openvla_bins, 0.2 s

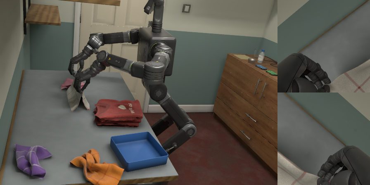R -379 -109 1780, -13 93 34, -91 3 -42, 0, tips 16 45 121, 20 60 125, 4 59 125, -12 55 122, -28 58 109. L -309 -15 1589, -16 88 44, 96 3 29, 0, tips 16 -46 121, 22 -58 125, 4 -57 123, -12 -54 121, -27 -56 109. Base. Camera 784, 13 -91 -40

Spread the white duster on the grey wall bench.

133 123 127 129 130 127 0 128 128 128 128 128 128 128 128 128 128 128 128 128 128 128 131 123 127 127 129 129 0 128 128 128 128 128 128 128 128 128 128 128 128 128 128 128 128 128 128
